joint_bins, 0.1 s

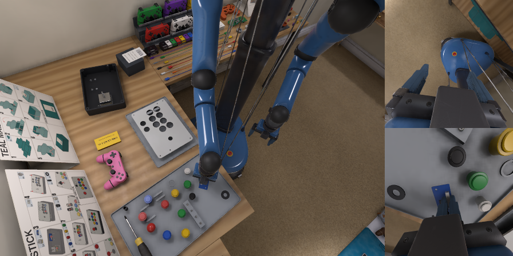R joints -32 26 57 0 -83 18, 507 47 800, 0 0 -100, 24 -97 0, 7. L joints 0 -40 120 0 -80 0, 180 216 792, 0 0 -100, 0 -100 0, 94. Torso joints 747. Base. Camera 785 50 1734, -46 -15 -88, -45 89 8

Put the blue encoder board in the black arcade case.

128 127 131 128 126 128 1 128 128 128 128 128 128 255 128 128 128 128
